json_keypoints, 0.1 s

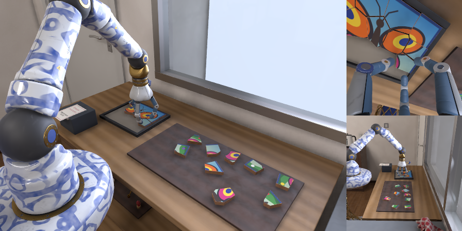R 523 186 43, 0 0 -100, -3 -100 0, 48, tips 0 -32 146, 29 16 147, -27 16 146. Base. Camera -54 -512 576, 64 58 -51, 67 -74 -2
{"arm": {"points": [522.8, 186.3, 163.4, 524.3, 220.2, 43.4, 522.1, 152.0, 43.5], "thumb": [0.0, -32.1, 146.2], "index": [28.5, 16.1, 146.7], "middle": [-27.2, 16.1, 146.4]}, "base": [0.0, 0.0, 0.000]}

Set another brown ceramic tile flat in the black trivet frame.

{"arm": {"points": [524.7, 171.3, 178.0, 524.1, 206.1, 57.9, 526.1, 136.1, 58.0], "thumb": [0.0, -33.1, 146.2], "index": [28.3, 16.0, 146.3], "middle": [-28.2, 16.1, 146.4]}, "base": [-0.1, 0.0, 0.000]}
